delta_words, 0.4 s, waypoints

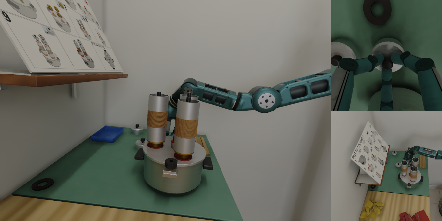R 23 283 702, -7 100 2, 84 7 -54, 15, tips 0 -15 152, 15 8 152, -13 8 152. Base. Camera 341, 2 22 97, 100 -7 0

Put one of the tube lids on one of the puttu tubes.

R left 10 up 157 near 26 tipaway 1 ccw 3 close 15t500507497i490495495m508495495 B500500500
